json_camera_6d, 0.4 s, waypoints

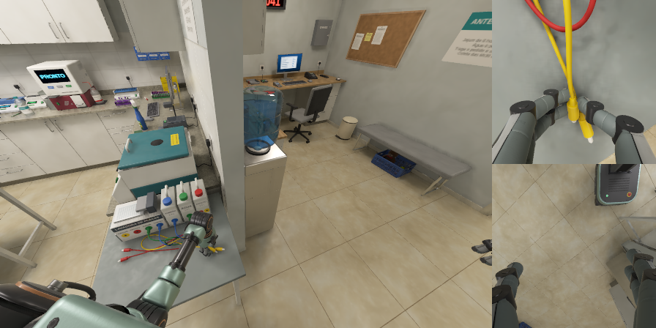R 560 194 318, 0 77 64, -97 -17 20, 126, tips 0 -75 146, 12 74 147, -12 74 147. L -169 404 790, 1 77 64, 50 -56 67, 5, tips 0 11 145, 12 -8 145, -12 -13 146. Base. Head 15 40. Camera 1655, 0 -77 -64
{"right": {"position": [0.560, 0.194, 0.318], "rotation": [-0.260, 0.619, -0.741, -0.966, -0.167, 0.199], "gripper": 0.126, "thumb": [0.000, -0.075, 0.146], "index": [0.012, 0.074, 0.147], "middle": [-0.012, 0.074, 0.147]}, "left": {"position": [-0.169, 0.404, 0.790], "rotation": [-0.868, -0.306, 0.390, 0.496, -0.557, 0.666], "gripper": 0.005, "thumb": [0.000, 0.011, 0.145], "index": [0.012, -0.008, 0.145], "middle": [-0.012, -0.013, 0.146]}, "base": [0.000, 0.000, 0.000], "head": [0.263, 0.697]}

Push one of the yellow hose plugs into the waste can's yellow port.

{"right": {"position": [0.560, 0.194, 0.318], "rotation": [-0.260, 0.620, -0.740, -0.966, -0.167, 0.199], "gripper": 0.126, "thumb": [0.000, -0.075, 0.146], "index": [0.012, 0.074, 0.147], "middle": [-0.012, 0.074, 0.147]}, "left": {"position": [-0.170, 0.371, 0.765], "rotation": [-0.831, -0.339, 0.440, 0.555, -0.536, 0.636], "gripper": 0.000, "thumb": [0.000, -0.017, 0.129], "index": [0.012, 0.012, 0.135], "middle": [-0.012, 0.011, 0.135]}, "base": [0.000, 0.000, 0.000], "head": [0.262, 0.697]}
